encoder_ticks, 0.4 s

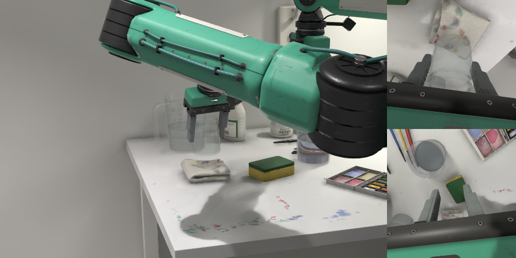R joints 99 1 -90 56 98 -94 -39, 700 53 206, 1 1 -100, -100 -6 -1, 40. L joints 107 40 -119 85 89 -62 55, 734 297 102, 32 4 -95, -17 98 -1, 67. Torso joints 505. Camera -698 634 516, 94 -20 -26, -22 -98 -3
3180,2065,1021,2683,3161,974,1609,40,3269,2508,692,3017,3065,1346,2676,67,505

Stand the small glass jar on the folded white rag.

3180,2065,1021,2684,3160,974,1610,40,3243,2525,682,3043,3025,1371,2702,57,506
